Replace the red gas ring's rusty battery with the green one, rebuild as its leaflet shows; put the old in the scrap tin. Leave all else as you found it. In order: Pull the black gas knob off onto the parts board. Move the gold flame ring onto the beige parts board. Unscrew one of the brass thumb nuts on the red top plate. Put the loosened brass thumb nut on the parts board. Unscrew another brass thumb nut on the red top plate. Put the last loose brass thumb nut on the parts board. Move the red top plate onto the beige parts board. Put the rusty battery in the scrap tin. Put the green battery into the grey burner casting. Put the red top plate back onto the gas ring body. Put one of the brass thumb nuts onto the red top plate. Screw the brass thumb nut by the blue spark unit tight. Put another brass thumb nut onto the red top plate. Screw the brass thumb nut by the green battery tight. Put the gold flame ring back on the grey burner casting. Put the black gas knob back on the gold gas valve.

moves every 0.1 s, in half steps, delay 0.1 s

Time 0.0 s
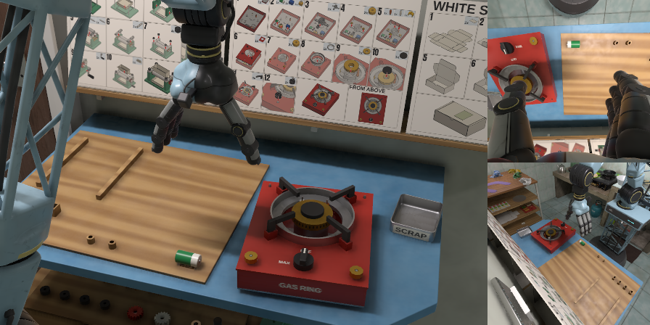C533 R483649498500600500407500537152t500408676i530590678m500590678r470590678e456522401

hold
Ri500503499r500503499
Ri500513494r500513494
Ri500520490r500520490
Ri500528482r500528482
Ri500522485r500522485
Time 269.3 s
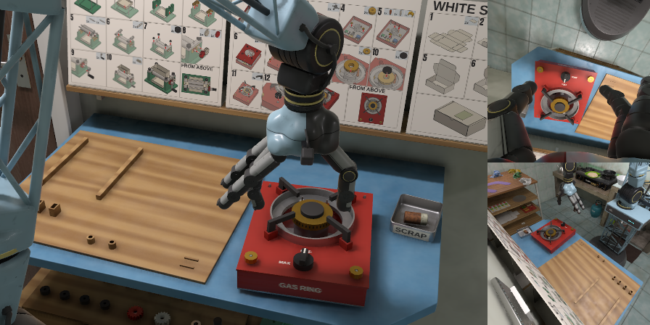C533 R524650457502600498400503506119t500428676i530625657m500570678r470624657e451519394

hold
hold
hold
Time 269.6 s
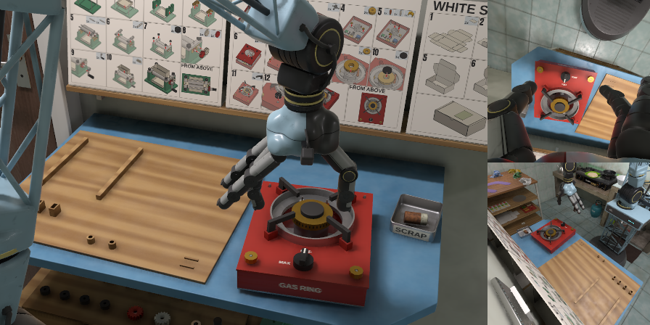C533 R524650457502600498400503506119t500428676i530625657m500570678r470624657e451519394

done
